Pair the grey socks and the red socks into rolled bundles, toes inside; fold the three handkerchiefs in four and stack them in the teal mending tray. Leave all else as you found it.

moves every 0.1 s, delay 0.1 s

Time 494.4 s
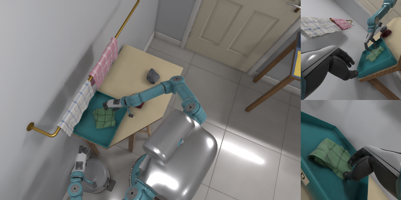C566 R469848380472596503404472508030t515524624i521569625m504569625e572808407 L440821305491582557498557418022t515472624i521435625m504435625e461773192

R500503502499514497500t499497500
R500503502500515497500
R500503502500515496500
R500502502499514496500
R500502502498514496500
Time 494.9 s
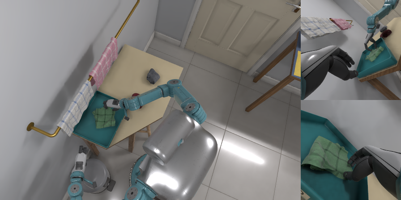C566 R469849381479597507408477531030t514525624i521569625m504569625e568813403 L440821305491582557498557418022t515472624i521435625m504435625e461773192

R500502502498514495500t500497501
R500503502498513494500t501498501
R500503502498512495500
R500503502498508495500
R500503501498505496500
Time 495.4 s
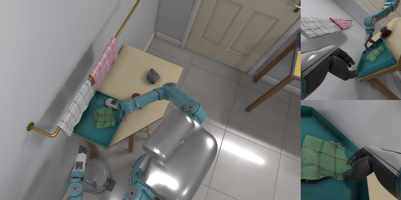C566 R470849382489599507416487552030t514524624i521569625m504569625e561815399 L440821305491582557498557418022t515472624i521435625m504435625e461773192

R499503500498502496500
R500503500498501497500
R500502500498501498500t501497500
Rt502498500
hold
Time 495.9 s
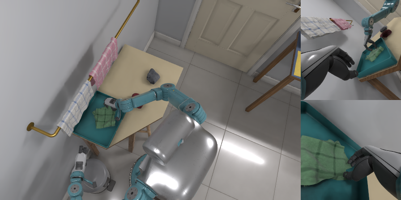C566 R470850383495600504418494557031t515524625i521569625m504569625e558815398 L440821305491582557498557418022t515472624i521435625m504435625e461773192

hold
R498502501t500502500i500499500m500497500
R497502502t500508500i500493500m500495500
R496502502t500511500i500490500m500495500
R496501502t500505500i500496500m500495500
R497501502t500504500i500496500m500495500
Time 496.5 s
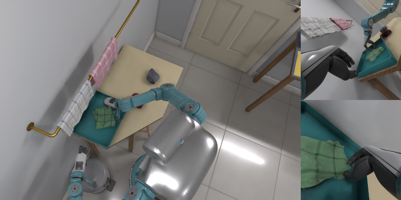C566 R469850383495600503418494557021t515529624i521564625m504565625e558815398 L440821305491582557498557418022t515472624i521435625m504435625e461773192

R498501502i500499500m500499500
Rt500506498i500496499m500499499
R499501500t501510497i500493498m500497498
Rt501509497
hold
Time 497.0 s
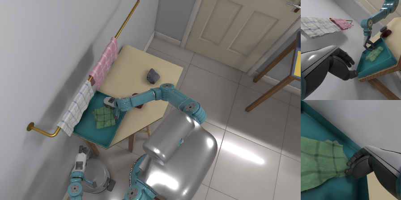C566 R468850384495600503418494557009t516536623i521558624m504561625e557815398 L440821305491582557498557418022t515472624i521435625m504435625e461773192

Rm500499500
hold
hold
R499492499500496499500t499498501i500502501m500502501
R499484497500491499500t499486503i500513502m500511502e498489509
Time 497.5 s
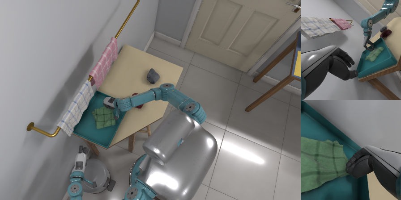C566 R468850384495600503418494557000t516542621i521555623m504559624e557815398 L440821305491582557498557418022t515472624i521435625m504435625e461773192

R497485494500488499500t499474503i500522502m500515501
R497492491500486499500t499472502i500522501m500519501
R496496490500485499500i500517500m500516500
R496496489499484500500
R495497488499484500500
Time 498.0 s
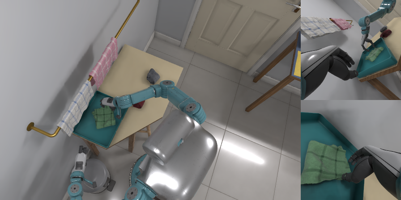C566 R466845380496600503408495538050t515514625i521579625m504579626e556811401 L440821305491582557498557418022t515472624i521435625m504435625e461773192

R495497488500484500500i500502500
R496497488500484500500
R496497488500484499500
R496498489499485499500
R496499489499485499500
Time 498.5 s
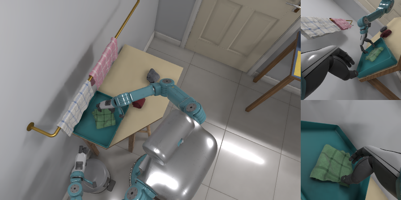C566 R464843374496600501401496510058t515511624i521583625m504584625e555808402 L440821305491582557498557418022t515472624i521435625m504435625e461773192

R496500490500484500500
R496502491500484500500
R497504492500486500500
R497505493500488499500
R498507495500491499500
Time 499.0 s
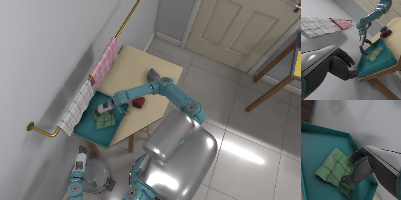C566 R462843369497600500402497482058t515511624i521583625m504584625e553806403 L440821305491582557498557418022t515472624i521435625m504435625e461773192

R499508498500495500500
R500508499e501500500
R500508500
R500508500
R500509500
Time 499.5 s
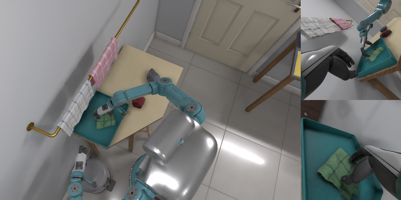C566 R461847368497600500404497474058t515511624i521583625m504584625e552806402 L440821305491582557498557418022t515472624i521435625m504435625e461773192

R500505499500502500500
R499502498500505500500
R499500497500508500500
R499500497500509500500t501500500
R499500496500510500500
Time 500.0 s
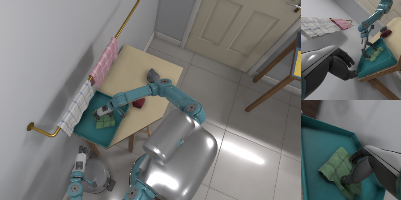C566 R461849367497600500402497480058t515510624i521583625m504584625e552808401 L440821305491582557498557418022t515472624i521435625m504435625e461773192

R498500495500511500500
R498500495500511500500
R498501495500511500500
R499501496500511500500
R499500495500511500500
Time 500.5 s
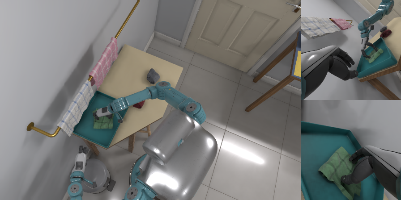C566 R460849365498600500400498499058t515511624i521583625m504584625e550810397 L440821305491582557498557418022t515472624i521435625m504435625e461773192

R498500495500511500500
R498500496500511500500
R498500496500510500500
R499500496500510500500
R499500495500511500500t500499500
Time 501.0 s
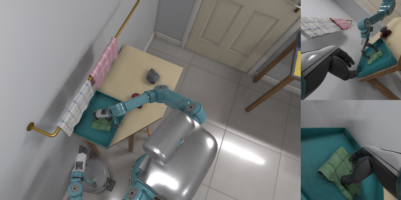C566 R459849363498600500402498519058t515511624i521583625m504584625e548813393 L440821305491582557498557418022t515472624i521435625m504435625e461773192

R498500496501510500500
R498500497501508500500
R499501498500506500500
hold
R500500500500501500500t500501500
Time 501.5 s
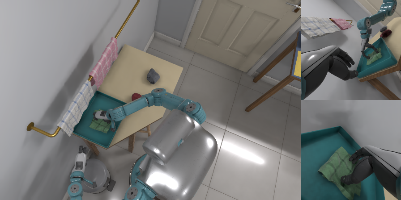C566 R458849361498600501406498534059t515510624i521583625m504584625e545815389 L440821305491582557498557418022t515472624i521435625m504435625e461773192

hold
hold
R500494500500501501500
R501487500501501502500
R501481501501502502500e497493505
R501480502501502503500
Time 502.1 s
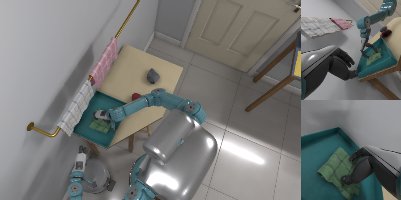C566 R458847361497600501407496536058t515510624i521583625m504584625e544815389 L440821305491582557498557418022t515472624i521435625m504435625e461773192

R502477504501503504500
R504474506502504504500
R504471508502505505500
R504470509503505506500
R504469509503505506500
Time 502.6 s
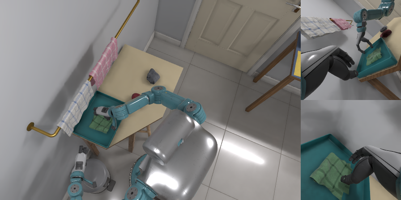C566 R460834363490599505410489542058t515510624i521583625m504584625e544812392 L440821305491582557498557418022t515472624i521435625m504435625e461773192

R504469509503505505500
R504469509503505505500e496489507
R504471508503505505500e496489507
R503482505502503504500e497493504
hold
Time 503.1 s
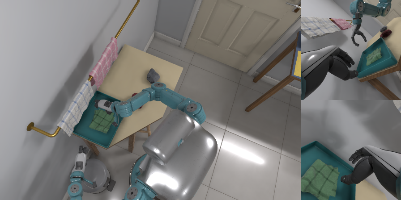C566 R462818368480597512416477549058t515510624i521583625m504584625e542807395 L440821305491582557498557418022t515472624i521435625m504435625e461773192

hold
hold
B497498505
B490494519
B481488537
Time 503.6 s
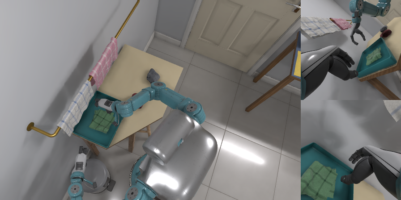C566 R462817368479597512416476548058t515510624i521583625m504584625e542806395 L441822303490582557499557418022t515472624i521435625m504435625e462773192

B473483551
B470480557
B472481553
B479486541
B488493523
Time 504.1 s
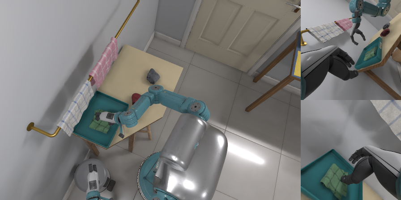C566 R465816347477597508408476532058t515510624i521583625m504584625e539806389 L457821280479582554514557419022t515472624i521435625m504435625e496773175

hold
hold
hold
hold
hold
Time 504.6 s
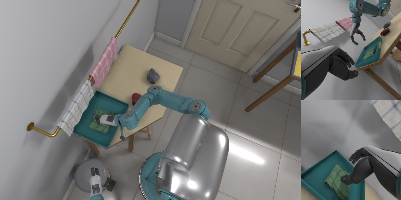C566 R466816344477597508408476530058t515510624i521583625m504584625e538806388 L459821277478582554516557419022t515472624i521435625m504435625e504774172

hold
hold
R501490501500500501500t500505500i500495500m500495500 L495492506502495502500t500505500i500494500m500494500
R503481503501501503500 L490485512504491505500t500511500i500489500m500489500
R503476503501501504500t500505500i500495500m500495500 L488481515505489506500t500510500
R503476503501501503500t500501500i500499500m500499500 L487481516505489506500
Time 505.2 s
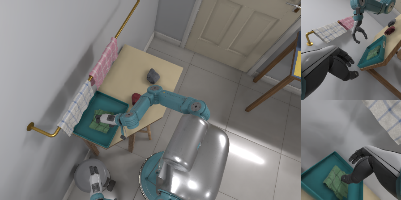C566 R466812345475596508408474530051t515514624i521580625m504580625e537805388 L457818280472579554519560422032t515476624i521430625m504430625e503774173

R503476503501500503500t500505500i500497500m500498500 L487481516505489505500
R503476504501500503500t500501500i500498500m500498500 L488481516504489504500
R503475504501501503500t500502500 L489478515504488503500
R503474504501501503500 L491476515504489503500
R503472504501501503500e493484503 L492474515503489503500
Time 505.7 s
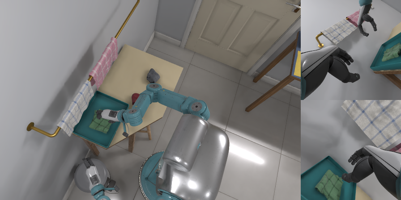C566 R468800347470595510410468530045t515517624i521576625m504577625e534800389 L450808288455572553529568433044t515483624i521424625m504424625e497777177

R503471506501501503500 L494471515503489502500
R503469507501501503500 L496468515502490502500
R503469506501501503500 L497466514501490502500
R503468506501501503500 L499465514500491501500
R503468507501501503500e493478502 L499464514499491501500e476491525
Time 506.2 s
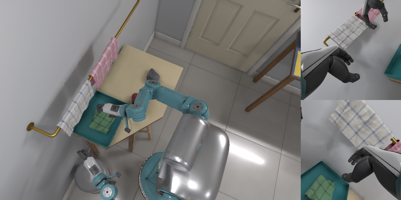C566 R469784350464593512413462531044t515517624i521576625m504577625e531792390 L447792295443568546539572442044t515483624i521424625m504424625e488778186

R503467507501501502500e495471507 L500463514499492501500e476487527
R502467507501502502500e497464510 L500463514498493501500e477485528
R502466506501502502500e499462511 L502462512498494501500e480482528
R502466506501501502500e501464508 L503461511498495501500e483480526
R501465506e502467506 L503459510499496501500e486478524
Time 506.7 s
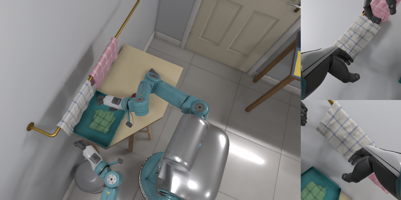C566 R470766353461591515415458533044t515517624i521576625m504577625e529776394 L447773302437568536545571446044t515483624i521424625m504424625e477771200

R501465506500501501500e502468504 L503459509499496501500e488476523
R501465506500501502500e504465505 L503459508499497500500e492474522
R500465506e508462507 L503459508499497499500e494473521
R499466506500501501500e511461506 L502460509499497498500
R498468506e512463504 L501462509499497497500
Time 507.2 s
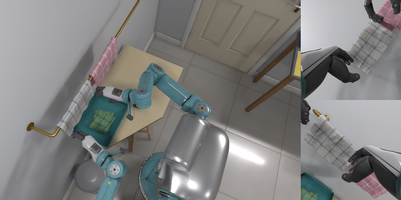C566 R471748356459590516417456534044t515517624i521576625m504577625e531758397 L448751306434569531549570448044t515483624i521424625m504424625e472758212

R495470507e512466502 L498465508499497496500
R493472507500501500500 L495468508500496495500
R492475506e510475499 L492471508500495493500
R490478505e510477499 L490474508500495492500
R489480507500500500500e506482496 L489477508500495492500
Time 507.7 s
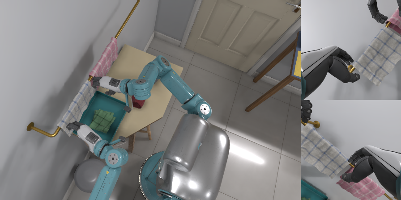C566 R468733360459590517417456535044t515517624i521576625m504577625e536741397 L447734311439575525558564450044t515483624i521424625m504424625e471745223

R488484507e501489494 L489482508501495492500
R487489506500500499500 L488487508501495491500
R487494506499500499500 L487493507500494491500
R486499506499500499500 L487498507500494491500
R486502506 L486502507500494491500
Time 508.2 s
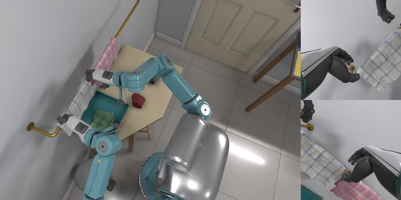C566 R462725363461591517417457535044t515517624i521576625m504577625e537735394 L441725315450584520573553456044t515483624i521424625m504424625e472738234

R486504506500500499500 L486503507501494490500
R487505505 L487503507501494491500
R492503504500500499500 L492502504501496494500
R497501502
L500500500
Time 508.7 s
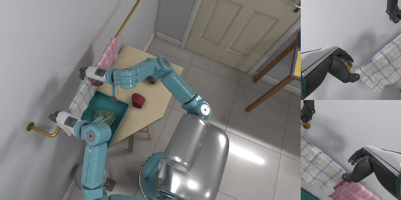C566 R456727366463591516416459535044t515517624i521576625m504577625e535736393 L436727318463591516584540464044t515483624i521424625m504424625e473736242

R500500499
hold
hold
R499503500499500499500 L498503501500500499500
R497506501499500498500 L497506502499500498500
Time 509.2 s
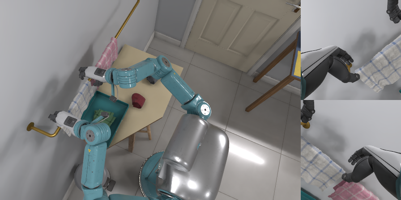C566 R455727366463591516416459535044t515517624i521576625m504577625e535736393 L435727318463591516584540465044t515483624i521424625m504424625e473736242

R495509501499500497500 L496509503499500497500
R494511501499500497500 L495511503499500497500
R494512501498500497500 L494512503499500497500
R494512502498500496500 L494512503498500496500
R494512502499500496500 L495512504498500496500
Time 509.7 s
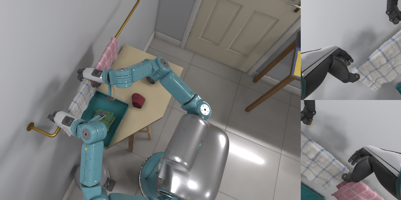C566 R453732367468594513414465536044t515517624i521576625m504577625e533738392 L433732320468594514586535464044t515483624i521424625m504424625e473738244

R494511501499500496500 L496511504499500497500
R495510501499500497500 L496510503499500497500
R496508501499500498500 L496508502
R497505501 L498504501499500499500
L499501500
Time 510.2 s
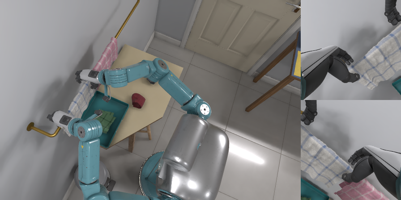C566 R451738367473596511412471537044t515517624i521576625m504577625e532740391 L431738321473596512588530463044t515483624i521424625m504424625e472740246

hold
hold
Rt500505500i500494500m500494500 Lt500494500i500505500m500506500
Rt500511500i500489500m500489500 Lt500488500i500511500m500511500
Rt500508500i500492500m500492500 L500500500t500497500i500501500m500501500
Rt500504499i500497499m500499499 Lt500493499i500504499m500502499
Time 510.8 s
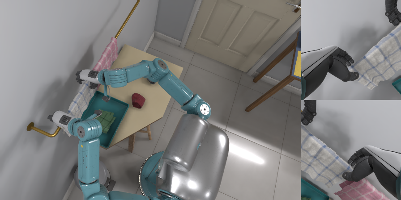C566 R450738367473596511412471537030t515524625i521569626m504569626e532741391 L431738321473596511588529463030t515476624i521431625m504431625e472740246

Rt500501500i500498500m500498500 Lt500498500i500503500m500504500
Rt500499500i500499500m500499500 Lt500496500i500504500m500505500
Rt500504500i500497500m500497500 Lt500497500i500503500m500504500
Rt500501500i500498500 Lt500499500i500501500m500501500
Rt500501500i500499500m500499500 Lt500495499i500503499m500502499
Rt500505499i500497499m500498499 Lt500501500i500499500m499500500
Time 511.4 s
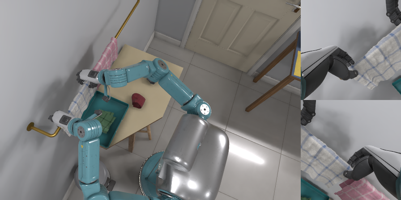C566 R450738367473596511412471537023t516527624i521565625m504566625e532741391 L431738321473596511588529463021t515471624i521434625m504434625e472740246

Rt500501500i500499500m499500500 Lt500497500i500502500m500501500
Rt500504499i500498500m500499500 Lt500494499i500503500m500502500
Rt500506498i500496499m500498499 Lt501491498i500506499m501503499
Rt499500500i500501500m501500500 Lt500502500i500499500m500499500
Rt500502500i500499500m500499500 Lt499505501i500498501m500499501
Rt500505499i500498499m500499500 Lt499506501m500499501
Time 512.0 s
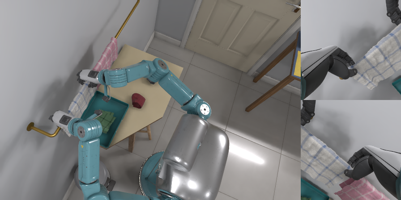C566 R450738367473596511412471537016t515532623i521561624m504564624e532741391 L431738321473596511588529463013t516466623i521438624m504437624e472740246

R500500500t501507499i500496499m500498500 Lt500503501
Rt500497501i500503501m500500501
hold
Rt500495501
Rt500498500
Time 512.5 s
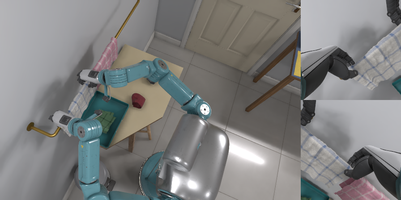C566 R450738367473596511412471537018t515531624i521563625m504564625e532741391 L431738321473596511588529463021t515471625i521435626m504436625e472740246

hold
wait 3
Rt500502500i500497500m500497500 Lt500497500i500503500m500502500
Rt500505500i500495500m500494500 Lt500494500i500506500m500505500
Ri500494500 Li500506500m500505500
Ri500494500m500494500 Lt500494500i500506500m500505500
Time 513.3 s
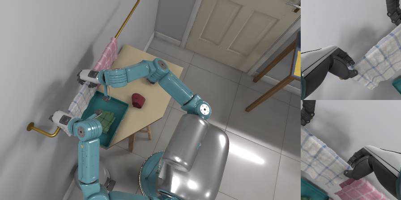C566 R450738367473596511412471537017t515530624i521562626m504562626e532741391 L431738321473596511588529463016t515469625i521438626m504437625e472740246

Rt500505500i500494500m500494499 Lt500494500i500507500m500506500
Ri500493499m500493499 Lt500493499i500508499m500507499
Rt500504500i500492499m500497499 Lt500496499i500505499m500503499
Rt500507498i499493498m500495498 Lt500490497i500509497m500506497
R500502500t501512497i499490497m500493497 L500502500t501486496i499512496m500507497
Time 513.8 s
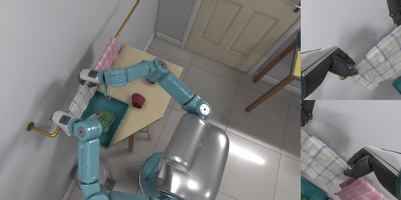C566 R450737367473595511412470537013t515531626i522558627m504558627e532740391 L431737321473595512588530463012t515468626i521441627m504440627e472739246

R500502500t501516496i499488496m500492497 Lt501483495i499513496m500508497
Rt501516496
hold
R500502500
R500501500i498488496 L501501500
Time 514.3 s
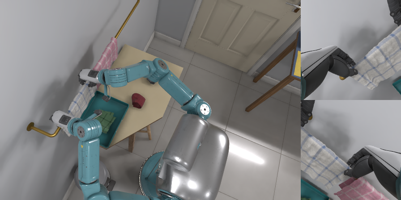C566 R450737367472595512412470537011t514531626i522558627m504557627e532740391 L431737321473595512588530463012t515468626i522441627m504440627e472739246

R500500500 L501500500
R501499499t502512497i499490497m500494498 L501498500
R501499499 L501497500
R501500499 L501498500t501485496i499511496m500506498
R500500500 L500501500t500494498i499505498m500502499
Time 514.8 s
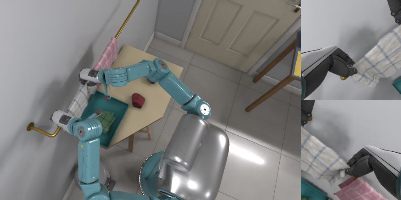C566 R451736367472595511412470537002t515537624i521553626m504554626e532739391 L431736321473595512588530463001t515461624i521446626m504444625e473739247

R500500500t501508497i499493497m501496498 L501500500t500494498i499506498
R501499500t501509497m501496498 L501499500t501493498i499507498m500502499
R501499499t501510497i499493497 L500498500t501492497i500508497
R501499499i499492497m500497499 L500498499t501491497m500503499
R501498500 L501498499i500508497
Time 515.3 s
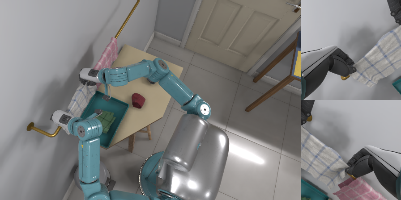C566 R451735367473596511412470537000t515539624i521553625m504552624e532739390 L432735321473596511588529463000t515460624i521446626m504446625e473738247

R501498500 L501498500
R501497500 L501497500e502494499
R501497500 L501497500
R501496499 L501496499
R501496499t501509497 L501496499
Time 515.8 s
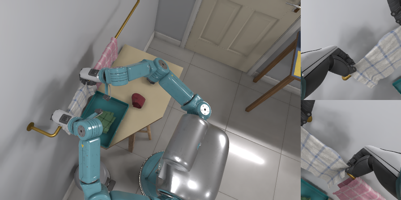C566 R452734367473596511412471537000t515539624i521553626m504551624e532738390 L432734321473596511588529463000t516459624i522446626m504447624e473736246

R501494500 L501495500
R502494500 L502494500
R501496500 L502495500
R500498500
hold
